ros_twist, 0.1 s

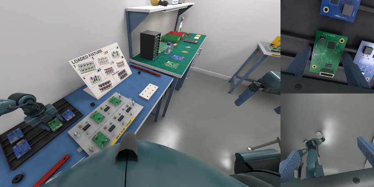R 266 -446 269, 0 0 -100, -39 -92 1, 110. L 415 464 22, 0 0 -100, 76 -65 0, 61. Base. Camera 110 -8 536, 70 -7 -72, -10 -99 0

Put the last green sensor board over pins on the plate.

right_twist: {linear: {x: 0.000, y: 0.000, z: 0.000}, angular: {x: 0.00, y: 0.00, z: 0.00}}
right_gripper: {position: 0.110}
left_twist: {linear: {x: 0.000, y: 0.000, z: -0.010}, angular: {x: 0.00, y: 0.00, z: 0.00}}
left_gripper: {position: 0.021}
cmd_vel: {linear: {x: 0.000, y: 0.000}, angular: {z: 0.00}}
